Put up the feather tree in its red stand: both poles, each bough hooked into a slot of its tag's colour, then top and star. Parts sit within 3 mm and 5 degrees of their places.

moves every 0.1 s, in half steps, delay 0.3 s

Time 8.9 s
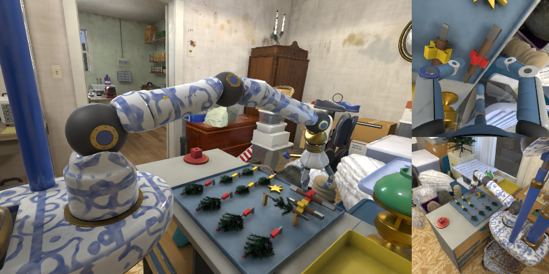C517 R604591418519597514580476556066t500459647i535520647m465520647e515508395

R502514503
R503526505
R506536505498500501500
R507542507
R507544507
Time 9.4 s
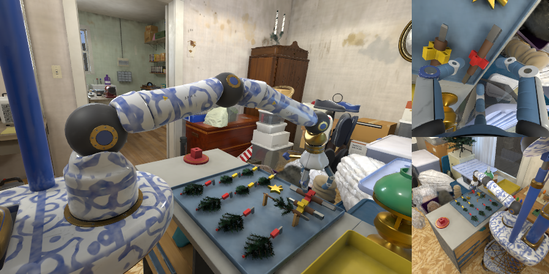C517 R604593419520597514579476556066t500459647i535520647m465520647e515509395

R506534505
R505522504
R504510502
R500504500
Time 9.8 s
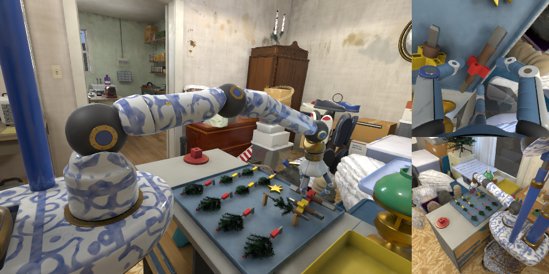C517 R605601420519597513580477556066t500459647i535520647m465520647e518517394

hold
Rt500503500i497499500m503499500
Rt500506500i495497500m505497500
hold
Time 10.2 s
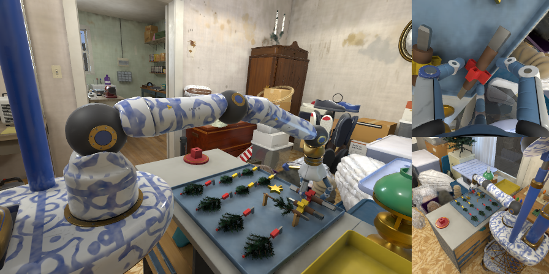C517 R606604420519597513580477556066t500459647i535520647m465520647e519520393

Rt500506500i495497500m505497500
Rt500506500i495497500m505497500
Rt500506500i495497500m505497500
Rt500506500i495497500m505497500
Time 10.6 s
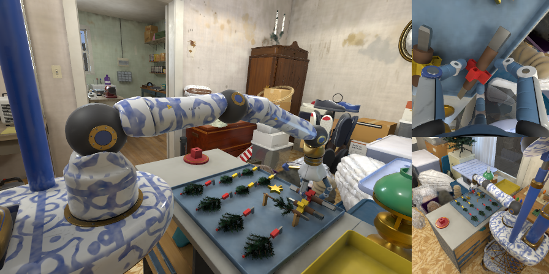C517 R606604420519597513580477556057t500464647i532518647m468518647e519520393

Rt500506500i495497500m505497500
Rt500506500i495497500m505497500
Rt500501500i495497500m505497500
Ri495497500m501499500
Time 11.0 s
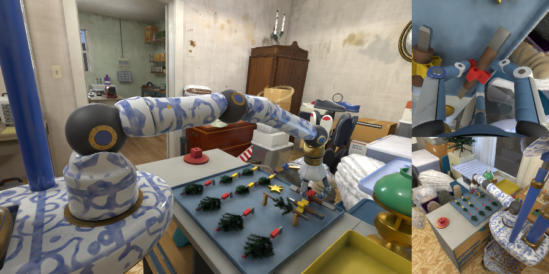C517 R606604420519597513580477556044t500471647i526515647m474515647e519520393

Ri495497499
Rt500507498i495497498m506496498
Rt500509497i495496497m508495496
Rm508495497
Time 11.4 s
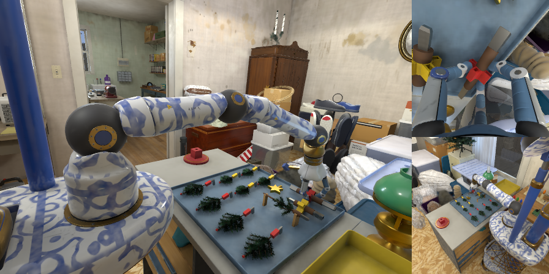C517 R606604420519597513580477556035t500474647i522513647m478513647e519520393

Rt500506498i495496497
R501498502
R501484502t500506498m505495498
R502466499t500507498i495496498m506495497
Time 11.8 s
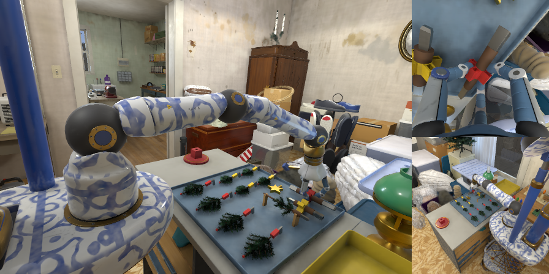C517 R606604420519597513580477556028t500477646i518511646m482512646e519520393

R502438499t500508497i494495497m507494496
R500420500i493494497m508493496
R500428500t500509497i492493496m509493496
R499450498t500510496i491493495m510492495
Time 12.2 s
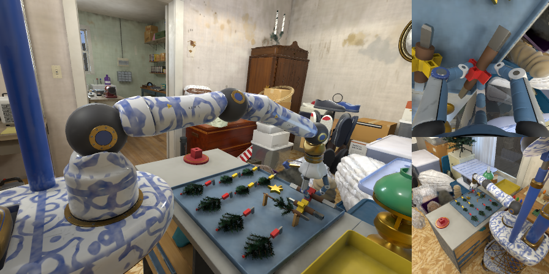C517 R606601420519597513580477556027t500477646i517511645m482512646e518518393

R500474500t500511496i490492495
Rt500512495i489492494m512491493
Rt500513495i488491494m513490493
Rt500513494i487491493m514490492
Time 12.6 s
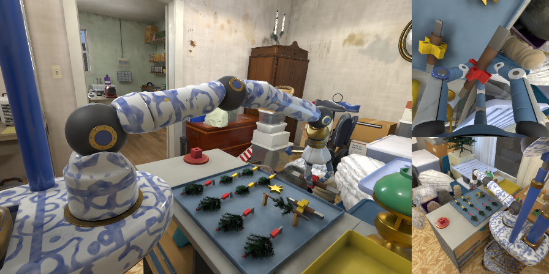C517 R606587420519597513579477556026t500477646i517511645m483511646e517510393

R497498502500502500500t500514494i486490492m514489492
R483496514500510497500t500515494i485489492m515489491e476484529
R464492533501522494500t500515493i485489491m516488490
R435486561501536487500t500516492i484488490m518487489
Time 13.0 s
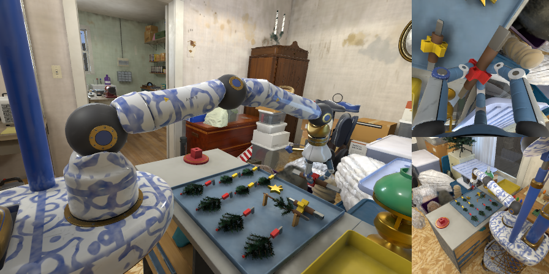C517 R606586421519597513580477556026t500478646i516511645m483511645e517510392

R409484579502546479500t500517492i483487489
R391484588505550469500t500518492i482487489m519486488
R387484586508548463500i481486488m520486487e330478599
R388484584513544459500
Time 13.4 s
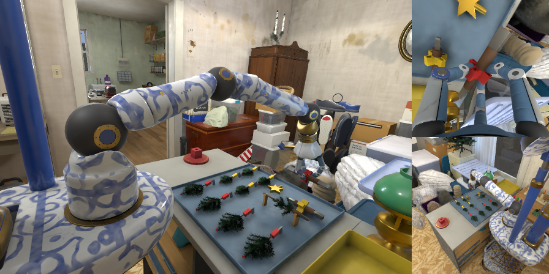C517 R599585427525596511586473543025t500478646i516511645m483511645e508503402

R388480587519538454500
R388480587529530455500
R389480586538522461500
R389486582544516469500
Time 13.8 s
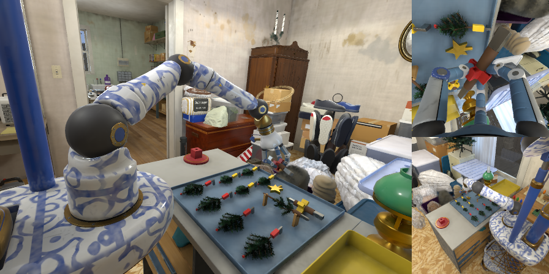C517 R577582445550587504586450511025t500478646i516511645m483511645e474497422

R388490580550510474500
R388494577558504481500
R391496571560498487500
R392492565562492490500
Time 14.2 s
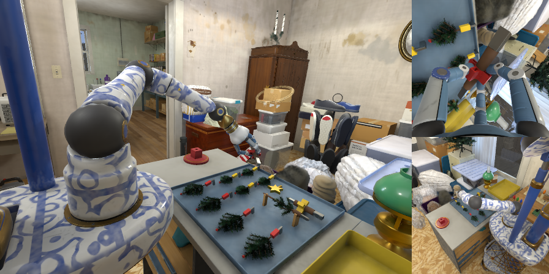C517 R558578460571570510570430484025t500478646i516511645m483511645e440503429

R388486567567486494500e529426472
R386482574573474502500e526456484
R386484574572464508500
R392488572569456515500
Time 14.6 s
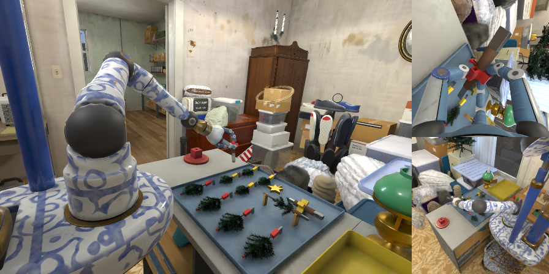C517 R532577478580548536560437451025t500478646i516511645m483511645e430493423

R399490569564448521500i483486488
R414492559553446523500
R430492547543450523500e534534520
R453494534530462518500
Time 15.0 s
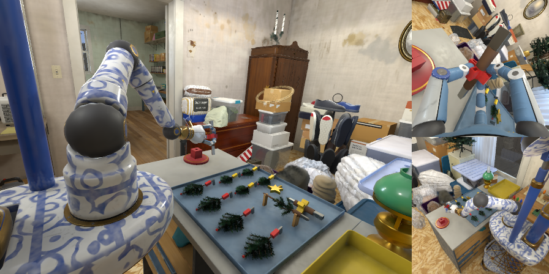C517 R508572494567523571574468441025t500478646i516511645m483511645e434489422

R473498521517474510500
R490498510508486504500
R500500503
hold
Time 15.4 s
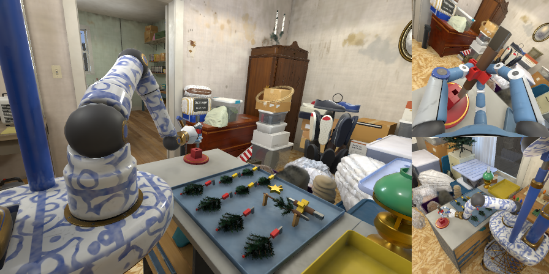C517 R493570505540506592592496461025t500478646i516511645m483511645e441494425

hold
hold
hold
R501502502
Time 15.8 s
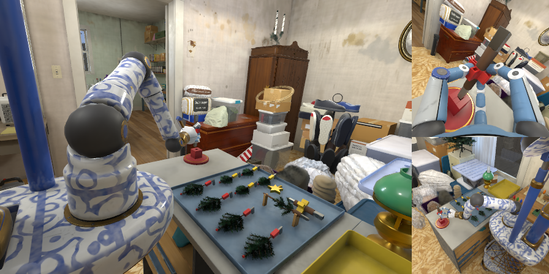C517 R490570507532502595595501468025t500478646i516511645m483511645e442496426

R502506503
R506512505
R507516507
R507516507
R505510507t500518491i483485488m520486487
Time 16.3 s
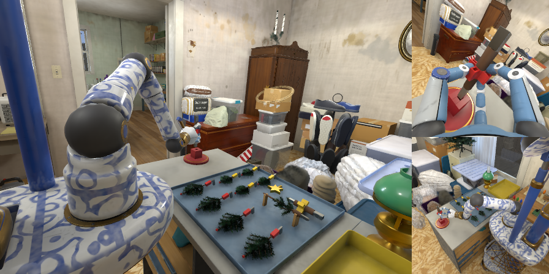C517 R491571507532502595595501468025t500478646i516511645m483511645e443496427

hold
hold
hold
R502500499t500518492i481487488m521487488
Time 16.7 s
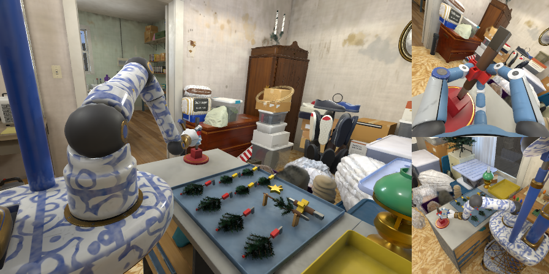C517 R492573509532502595595501468025t500478646i516511645m483511645e444499428

R502502499
R501504502
R501504502
R501504502
R501504502
R500506500
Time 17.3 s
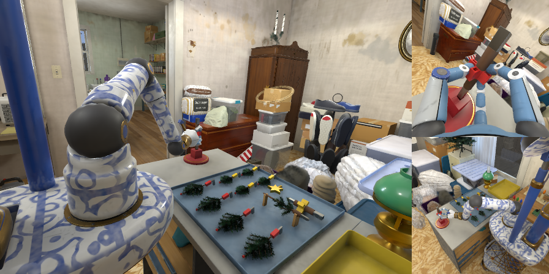C517 R492574509532502595595501468025t500478645i515511645m483511645e444500428

hold
R500506497
R500508500
R500510500
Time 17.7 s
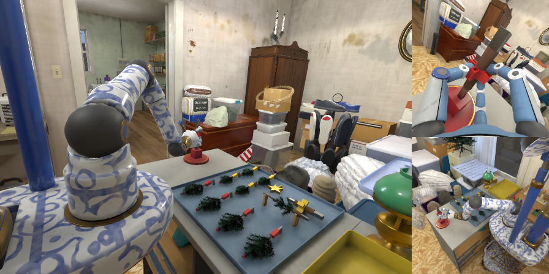C517 R492576509532502595595501468025t500478645i515511645m483511645e445501429

R500510500
R500510500
R500508500
R500508500
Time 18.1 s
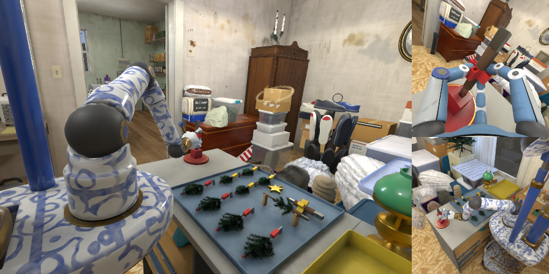C517 R492577509532502595595501468025t500478645i515511645m483511645e445503429

R499510498
R499512498
R500512500
R500510500
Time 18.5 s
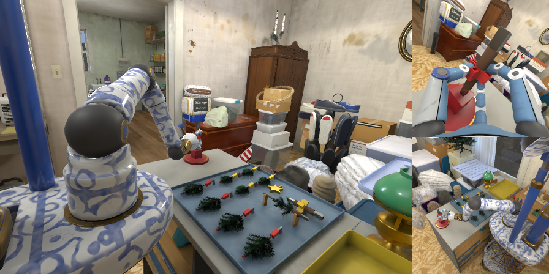C517 R492579509532502595595501468025t500478645i515511645m483511645e445504430

R500508500
R500508500
R500510500
R500510500
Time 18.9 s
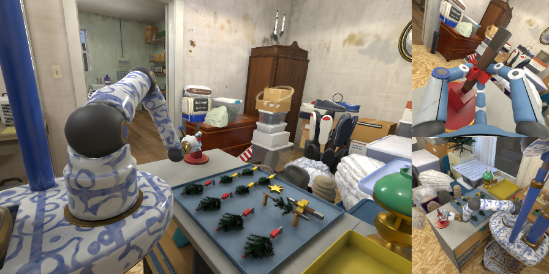C517 R492582509532502595595501468025t500478645i515511645m483511645e445507430

R500510500
R500510500
R500510500
R500508500
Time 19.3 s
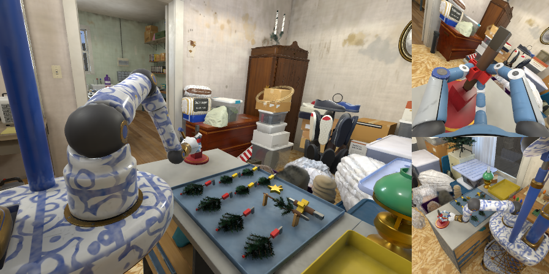C517 R492584509532502595595501468025t500478645i516511645m483511645e446508431

hold
hold
R500500500
hold
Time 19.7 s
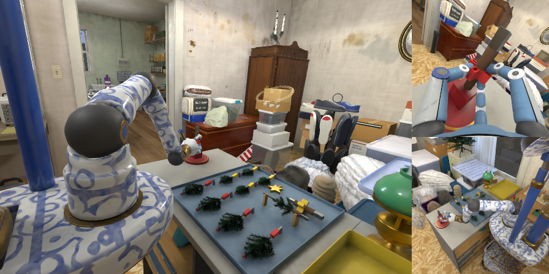C517 R492586509532502595595501468025t500478645i516511645m483511645e446510431

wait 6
Rt500513495i486490492m515490492
Rt500504499i496497498m505497498
Rt500499500i501500500m499500500
Rt500499500i501501500m499501500
Rt500498500i501501500m498501500
Rt500498500i502501500m498501500
Rt500493500i507503500m493503500
Rt500486500i514506500m487506500
Rt500489500i512505500m489504500
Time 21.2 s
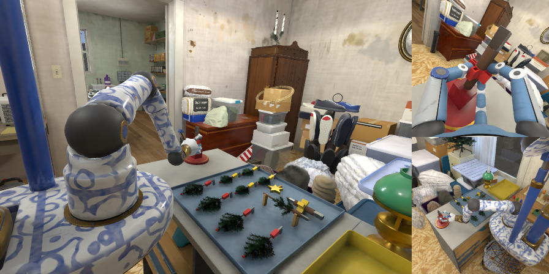C517 R492586509532502595595501468030t500476646i518513646m481513646e446510431

Rt500495501i508503501
Rm497501501
hold
hold
